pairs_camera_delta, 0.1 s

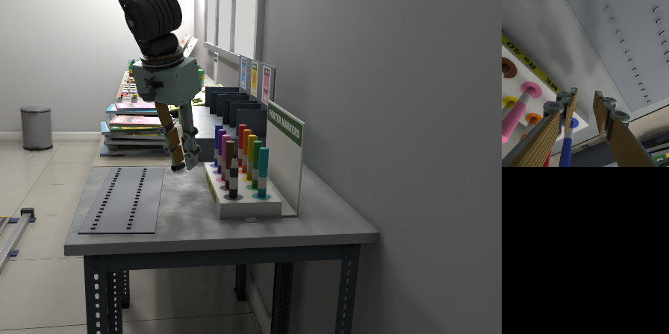R -158 -25 1204, 10 81 57, -84 -23 49, 32. Base. Camera 388, 4 -96 -27

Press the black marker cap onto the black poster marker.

position x=-12 y=-12 z=+57 rotation rx=-7.5 ry=-4.0 rz=+2.8 | base forward=+0 left=+0 turn_left=+0.0
